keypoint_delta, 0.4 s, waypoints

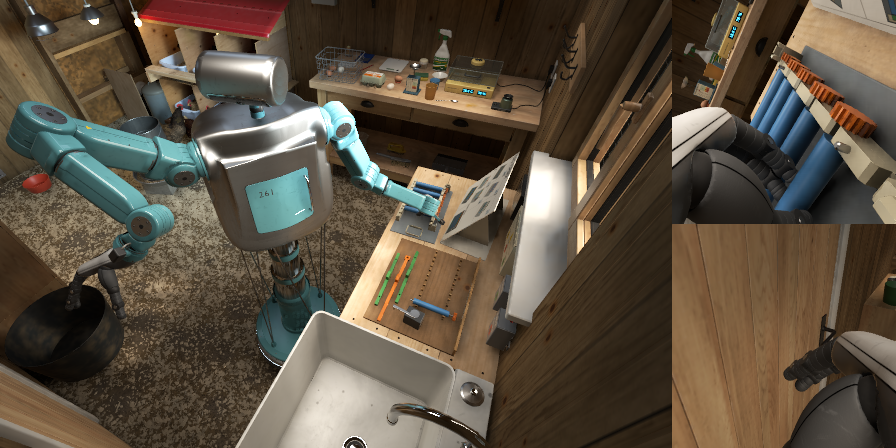R -515 632 374, -13 76 -63, -98 0 21, 96, tips 15 -12 123, 21 106 124, 4 106 125. L 355 1107 1138, -23 93 29, -43 17 -89, 17, tips 15 -31 124, 24 -63 125, 6 -63 126. Base. Camera 1139, -2 72 69, 100 2 0

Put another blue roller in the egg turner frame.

R500500500 L500501500498500496502499505t500503500i500497500m500497500
